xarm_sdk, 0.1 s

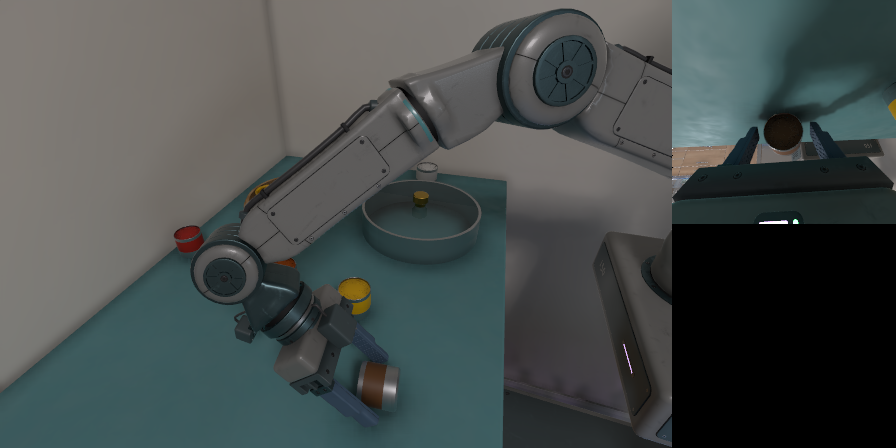R 479 315 886, -66 -9 -74, 14 -99 0, 72. Base. Camera 402 565 1294, 34 -76 -55, -92 -38 -5
arm.set_servo_cartesian([479.4, 314.5, 886.2, -179.9, 41.9, 8.1])
arm.set_gripper_position(560)
base.move(0.0, 0.0, 0.0)

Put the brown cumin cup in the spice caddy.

arm.set_servo_cartesian([479.0, 313.9, 885.8, -179.9, 41.8, 8.1])
arm.set_gripper_position(321)
